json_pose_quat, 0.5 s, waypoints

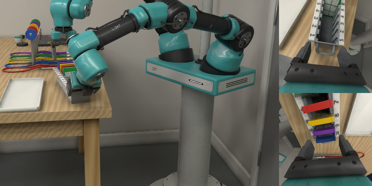R 683 -119 935, 0 0 -100, 95 -32 0, 73. L 774 158 881, -24 -75 -62, -95 31 0, 78. Camera 1469 1327 1315, -60 -73 -32, -78 63 1
{"right": {"position": [0.683, -0.119, 0.935], "rotation": [0.000, -0.811, -0.585, -0.001], "gripper": 0.073}, "left": {"position": [0.774, 0.158, 0.881], "rotation": [0.355, 0.531, -0.726, 0.257], "gripper": 0.078}}

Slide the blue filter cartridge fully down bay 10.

{"right": {"position": [0.669, -0.116, 1.007], "rotation": [0.001, -0.811, -0.585, 0.000]}, "left": {"position": [0.774, 0.160, 0.886], "rotation": [0.355, 0.530, -0.726, 0.256]}}
